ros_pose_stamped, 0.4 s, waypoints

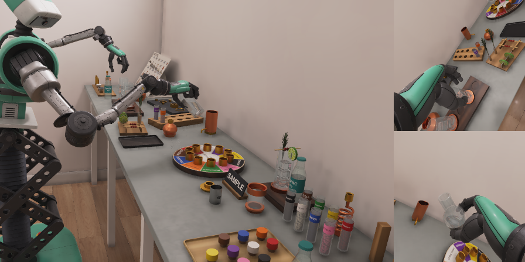R 657 -240 217, 62 18 -76, 78 -8 62, 49, tips 15 13 124, 24 76 126, 7 77 125, -10 43 56, -22 42 51. L 520 356 247, 0 -1 -100, -82 57 0, 40, tips 15 -19 124, 24 -75 125, 6 -75 125, -10 -40 66, -21 -39 60. Base. Camera -39 -1602 568, 46 84 -30, 89 -46 7
right_pose: {position: {x: 0.6573, y: -0.2401, z: 0.2169}, orientation: {x: 0.669, y: 0.658, z: 0.303, w: 0.167}}
right_gripper: {position: 0.0485}
right_thumb: {thumb_x: 0.0149, thumb_y: 0.0130, thumb_z: 0.1244}
right_index: {index_x: 0.0239, index_y: 0.0765, index_z: 0.1256}
right_middle: {middle_x: 0.0066, middle_y: 0.0765, middle_z: 0.1255}
right_ring: {ring_x: -0.0102, ring_y: 0.0434, ring_z: 0.0558}
right_little: {little_x: -0.0221, little_y: 0.0423, little_z: 0.0508}
left_pose: {position: {x: 0.5201, y: 0.3565, z: 0.2470}, orientation: {x: 0.462, y: -0.887, z: 0.002, w: 0.003}}
left_gripper: {position: 0.0403}
left_thumb: {thumb_x: 0.0152, thumb_y: -0.0194, thumb_z: 0.1240}
left_index: {index_x: 0.0238, index_y: -0.0746, index_z: 0.1254}
left_middle: {middle_x: 0.0064, middle_y: -0.0747, middle_z: 0.1255}
left_ring: {ring_x: -0.0099, ring_y: -0.0403, ring_z: 0.0663}
left_little: {little_x: -0.0212, little_y: -0.0389, little_z: 0.0600}
base: {forward: 0.0000, left: 0.0000, turn_left: 0.000}

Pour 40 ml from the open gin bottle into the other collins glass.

right_pose: {position: {x: 0.6570, y: -0.2388, z: 0.2177}, orientation: {x: 0.669, y: 0.659, z: 0.302, w: 0.168}}
right_gripper: {position: 0.0336}
right_thumb: {thumb_x: 0.0163, thumb_y: 0.0433, thumb_z: 0.1175}
right_index: {index_x: 0.0225, index_y: 0.0628, index_z: 0.1233}
right_middle: {middle_x: 0.0058, middle_y: 0.0609, middle_z: 0.1211}
right_ring: {ring_x: -0.0103, ring_y: 0.0437, ring_z: 0.0556}
right_little: {little_x: -0.0217, little_y: 0.0423, little_z: 0.0507}
left_pose: {position: {x: 0.5199, y: 0.3573, z: 0.2468}, orientation: {x: 0.462, y: -0.887, z: 0.003, w: 0.003}}
left_gripper: {position: 0.0400}
left_thumb: {thumb_x: 0.0148, thumb_y: -0.0187, thumb_z: 0.1241}
left_index: {index_x: 0.0238, index_y: -0.0743, index_z: 0.1254}
left_middle: {middle_x: 0.0064, middle_y: -0.0744, middle_z: 0.1251}
left_little: {little_x: -0.0205, little_y: -0.0390, little_z: 0.0593}
base: {forward: 0.0191, left: 0.0387, turn_left: 0.207}
